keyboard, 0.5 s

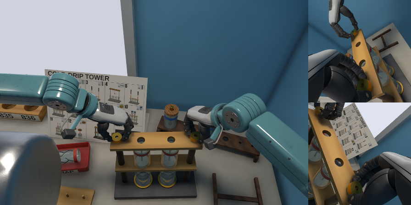R 126 586 414, 0 100 0, -53 1 85, 21, tips 14 27 124, 24 64 125, 7 64 124. L -104 585 408, -1 100 0, -96 -1 -27, 22, tips 15 -28 124, 24 -65 125, 6 -65 124. Base. Camera 894, 1 73 68, 100 -1 0

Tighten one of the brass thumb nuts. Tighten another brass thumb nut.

R> w1 e52 x13 thumb -1 -14 4 index 0 6 2 middle 0 6 3 L> a1 f1 s1 e51 x14 thumb -2 8 2 index 1 -3 0 middle 0 -3 1
